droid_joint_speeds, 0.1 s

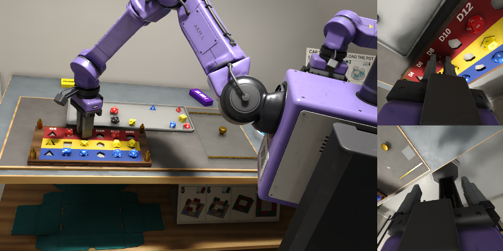R joints 120 19 86 108 86 105 -126, 357 19 1114, 0 0 -100, 0 -100 0, 94. L joints 147 37 -59 100 31 -41 -110, 241 655 892, 0 1 -100, -63 -78 0, 20. Torso joints 769. Base. Camera -661 319 1519, 86 3 -50, 15 -97 19

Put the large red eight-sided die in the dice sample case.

[0.00, 0.00, 0.00, 0.00, 0.00, 0.00, 0.00, 0.00, -0.01, 0.03, 0.01, -0.05, 0.01, -0.06, 0.02, 0.84, 0.000, 0.000, 0.000, 0.00]
